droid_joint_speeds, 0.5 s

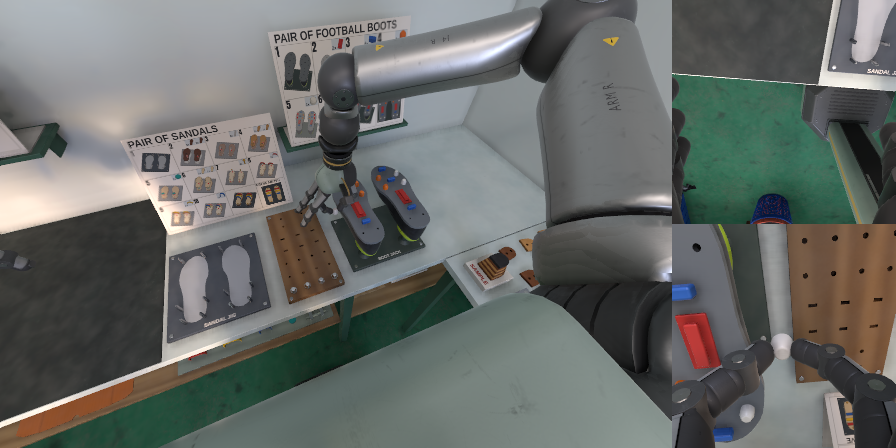R joints 113 36 -115 109 -71 14 72, 507 -171 181, 1 4 -100, 1 100 4, 9, tips 0 -15 145, 23 88 140, 0 12 146, -23 89 140. L joints -15 133 16 109 -71 37 -142, 453 425 333, 0 0 -100, 0 -100 0, 126, tips 0 76 145, 23 -74 147, 0 -74 147, -23 -74 147. Torso joints 760. Base. Head -21 53. Camera 123 -26 661, 56 -22 -80, -36 -93 0

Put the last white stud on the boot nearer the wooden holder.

[-0.09, -0.01, -0.11, -0.46, 0.03, 0.05, -0.43, 1.00, 0.000, 0.003, -0.001, 0.000, -0.011, 0.006, 0.000, 0.000, 0.000, 0.000, 0.000, 0.000, 0.01, -0.01, 0.00, 0.01, 0.00, 0.00, 0.00, 0.00, 0.000, 0.000, 0.000, 0.000, 0.000, 0.000, 0.000, 0.000, 0.000, 0.000, 0.000, 0.000, 0.001, 0.000, 0.000, 0.000, 0.00, 0.00]
